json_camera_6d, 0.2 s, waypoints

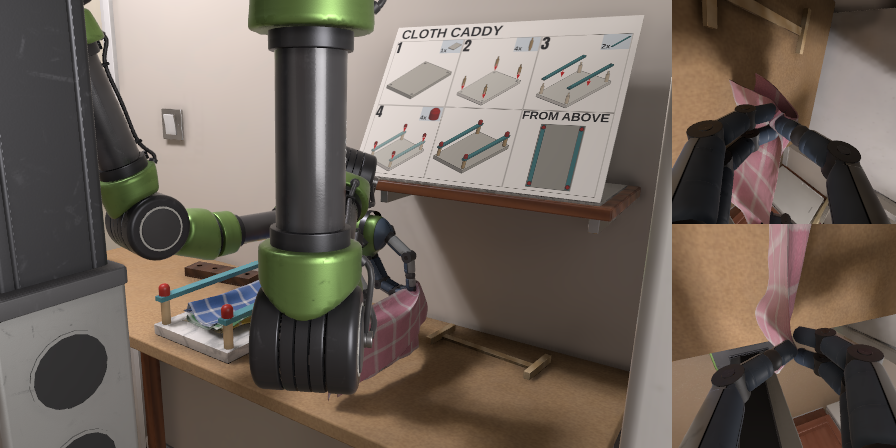R 10 152 895, 23 97 7, 78 -14 -62, 0, tips 0 4 141, 12 17 145, -12 16 145. L 132 109 1034, 60 75 -27, 54 -63 -56, 0, tips 0 0 143, 12 -14 144, -12 -12 146. Base. Camera 501, 1 -97 -24
{"right": {"position": [0.010, 0.152, 0.895], "rotation": [0.588, -0.195, 0.785, 0.776, -0.138, -0.616], "gripper": 0.000, "thumb": [0.000, 0.004, 0.141], "index": [0.012, 0.017, 0.145], "middle": [-0.012, 0.016, 0.145]}, "left": {"position": [0.132, 0.109, 1.034], "rotation": [0.592, -0.190, 0.783, 0.538, -0.630, -0.560], "gripper": 0.000, "thumb": [0.000, 0.000, 0.143], "index": [0.012, -0.014, 0.144], "middle": [-0.012, -0.012, 0.146]}, "base": [0.000, 0.000, 0.000]}

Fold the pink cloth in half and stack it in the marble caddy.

{"right": {"position": [0.011, 0.152, 0.894], "rotation": [0.589, -0.195, 0.785, 0.776, -0.137, -0.616], "gripper": 0.000, "thumb": [0.000, 0.012, 0.137], "index": [0.012, 0.010, 0.143], "middle": [-0.012, 0.008, 0.142]}, "left": {"position": [0.132, 0.109, 1.034], "rotation": [0.592, -0.190, 0.783, 0.539, -0.630, -0.560], "gripper": 0.000, "thumb": [0.000, -0.010, 0.137], "index": [0.012, -0.010, 0.142], "middle": [-0.012, 0.000, 0.141]}, "base": [0.001, 0.055, 0.001]}
